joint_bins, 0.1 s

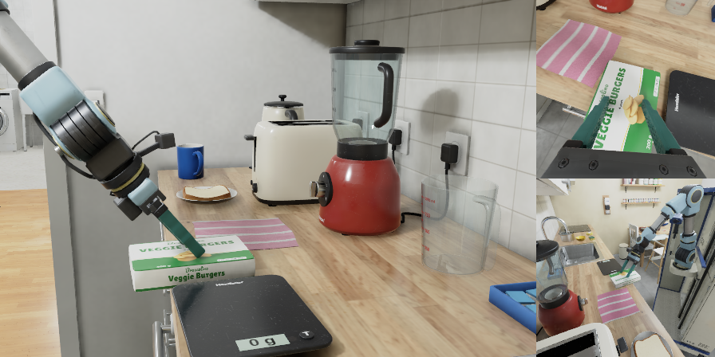R joints 35 11 -21 131 81 19 81, 504 -503 50, 54 -31 -78, -50 -86 0, 60. Torso joints 594. Camera -129 -1054 338, 83 52 -21, 54 -84 1

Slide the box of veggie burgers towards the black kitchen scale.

128 126 127 127 122 131 136 191 128
